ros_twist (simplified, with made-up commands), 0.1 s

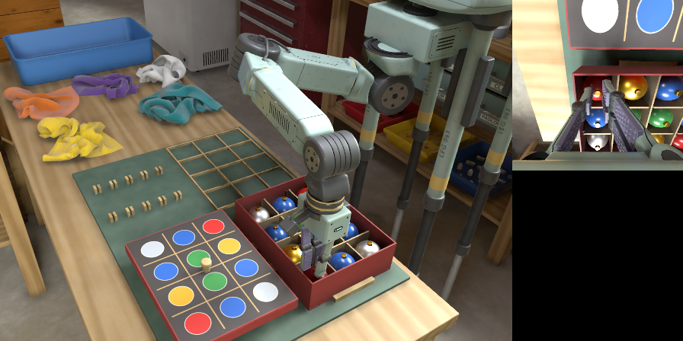R 634 288 85, 0 -1 -100, 1 -100 1, 16. Base. Camera 1076 776 751, -43 -69 -58, -86 52 2

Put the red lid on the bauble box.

twist: {linear: {x: 0.109, y: -0.060, z: 0.091}, angular: {x: 0.00, y: 0.00, z: 0.00}}
gripper: {position: 0.036}
cmd_vel: {linear: {x: 0.000, y: 0.000}, angular: {z: 0.00}}
